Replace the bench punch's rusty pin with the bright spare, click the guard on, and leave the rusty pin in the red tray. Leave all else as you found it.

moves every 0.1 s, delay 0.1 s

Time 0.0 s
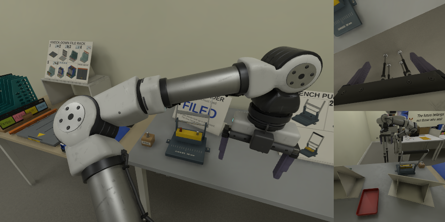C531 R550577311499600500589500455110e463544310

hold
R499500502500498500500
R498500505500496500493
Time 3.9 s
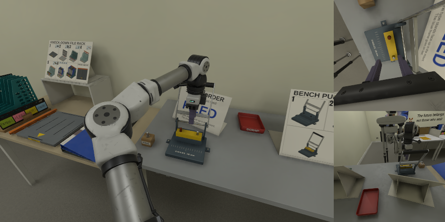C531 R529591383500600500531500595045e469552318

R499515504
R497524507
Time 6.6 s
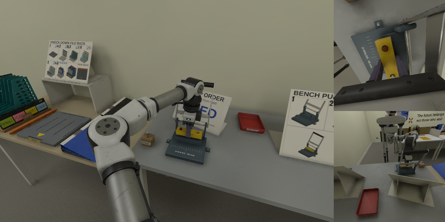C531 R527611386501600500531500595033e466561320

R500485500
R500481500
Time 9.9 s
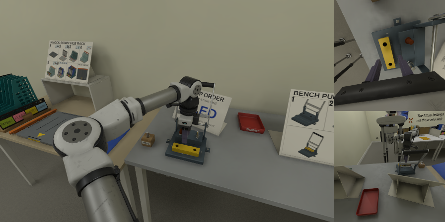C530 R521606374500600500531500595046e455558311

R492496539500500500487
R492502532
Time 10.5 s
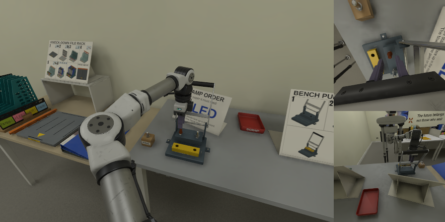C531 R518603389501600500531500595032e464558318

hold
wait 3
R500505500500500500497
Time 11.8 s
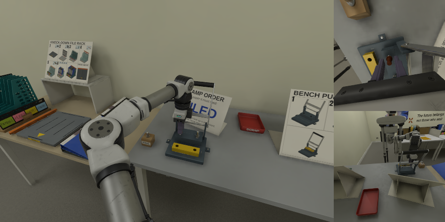C531 R518612390500600500531500595027e463563318

R500500500500500500473
hold
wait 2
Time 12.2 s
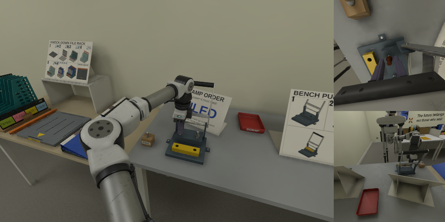C531 R518612390500600500531500595027e463563318

hold
hold
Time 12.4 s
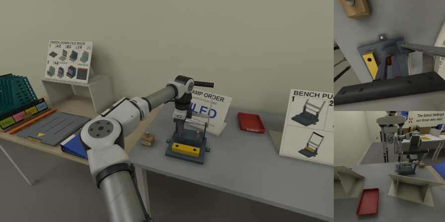C531 R518612390500600500531500595010e463563318

hold
hold
R500491500
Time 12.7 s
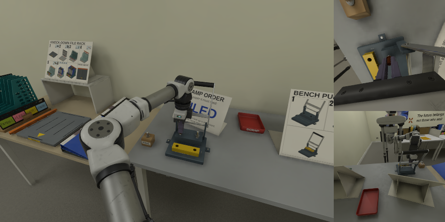C531 R518612390500600500531500595010e463563318

R500482500
R500472500
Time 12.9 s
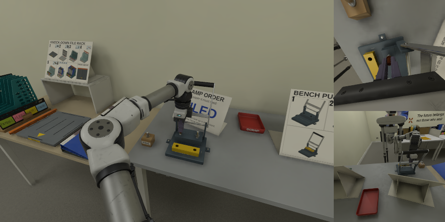C531 R518608390500600500531500595010e463561318

R500466498
R505465490500501501500
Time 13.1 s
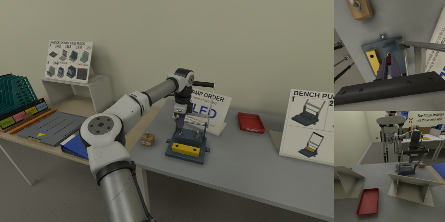C531 R518601389500600500531500595010e465557317

R512470480502504501500
R523483474505509502500
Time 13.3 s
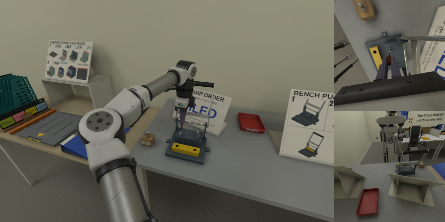C531 R521594385500600502534499594010e464554316

R533497472506514502500
R538505474507516503500
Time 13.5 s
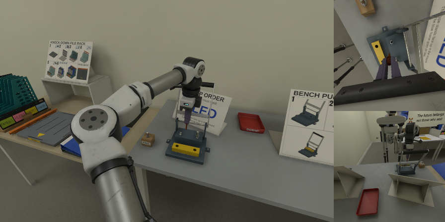C530 R525593381498600506540496592010e464552315

R538506477507517503500
R538506478508517502500e506507507
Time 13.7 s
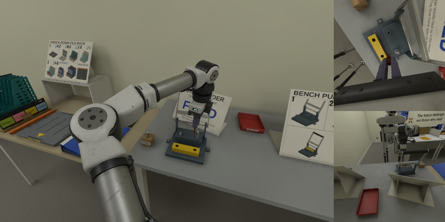C531 R536595374497599513554491584010e465551315

R538506480508517502500e509510510
R538507482508516502500
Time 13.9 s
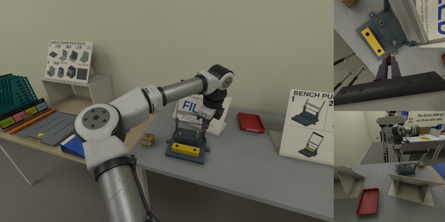C531 R542596370497598518562488577010e465552316

R538506483508516503500
R536506487508517503500
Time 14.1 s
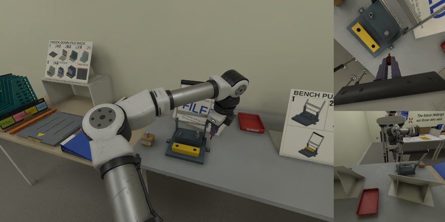C531 R552597365497597526574484566010e470552318

R536506492507517503500
R535506497507516503500e521506512
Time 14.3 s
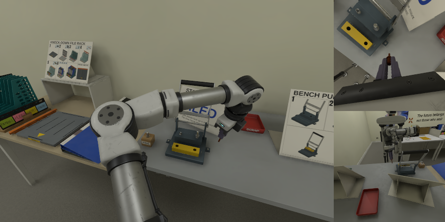C531 R560599364499595531582483555010e474552320

R535505502508517502500e521516515
R534505507508517502500e521516514
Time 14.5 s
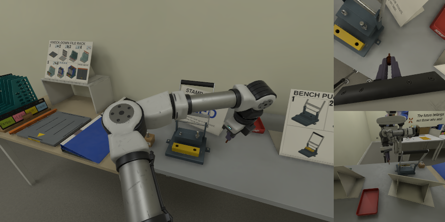C531 R566600364500594535587482546010e477553322

R533505512508516503500
R532505516509516503500
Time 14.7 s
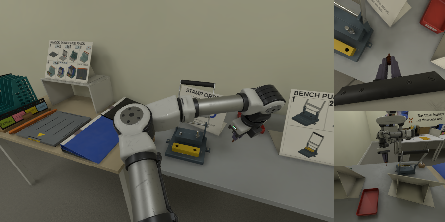C531 R575601366504591542593482531010e484557326

R532504521509517503500
R531504526508517503500
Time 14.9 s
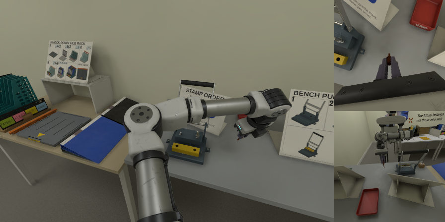C531 R582602371507588547597483517010e489558328

R530503531508517502500
R529503535508517502500
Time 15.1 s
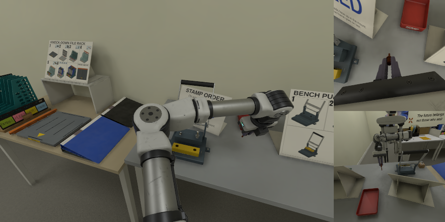C531 R587603375511586550598484507010e491558328

R528503539508516503500
R528503542509516503500
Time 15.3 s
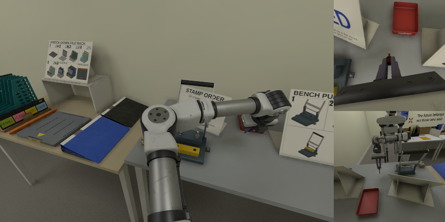C531 R595603386517583554599487490010e498561330

R528503544509517502500
R528502545508517502500
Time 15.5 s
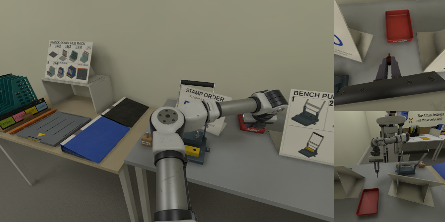C531 R602604395522580556597490477010e504564331

R527503544508517502500
R527503543509516502500
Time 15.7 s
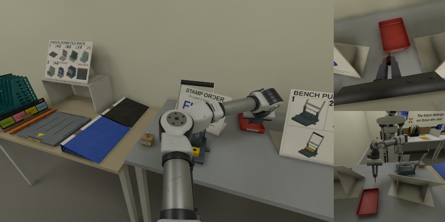C531 R608605405528577557593493464010e510567332

R525503540508515502500
R519501531506512502500
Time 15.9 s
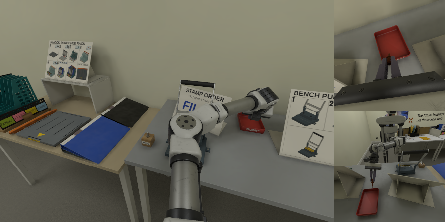C531 R614605413533574558588497453010e517570333

R512500520504507501500
R505499510503503500500
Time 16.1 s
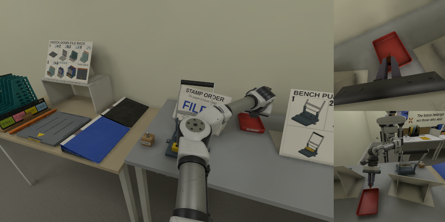C531 R616605417535573558586499449010e520571332

hold
hold
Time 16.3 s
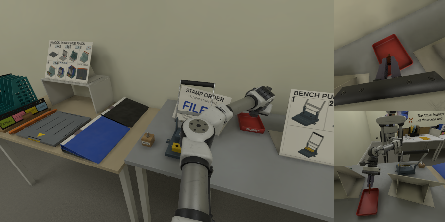C531 R617605419536572559585500447010e522572332

hold
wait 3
R503504503
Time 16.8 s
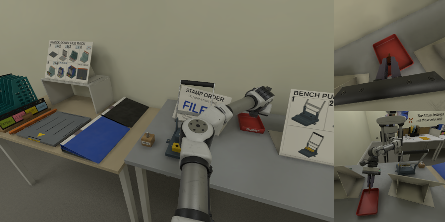C531 R617605419536572559585500447010e522572332

R506510507502500499500
R510518512504500498500
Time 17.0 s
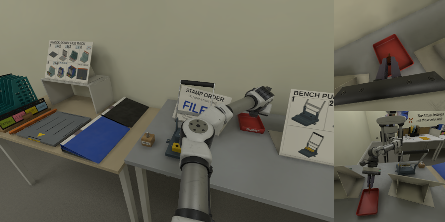C531 R618606420537572559585500447010e523573332

R511523516505500497500
R512526516505501497500
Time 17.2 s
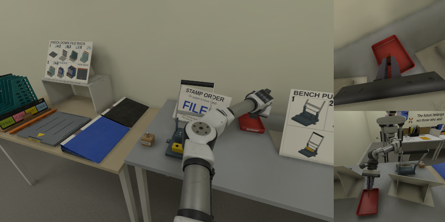C531 R620611423538569562585500447010e526577332

R510525513505501497500
R505519507
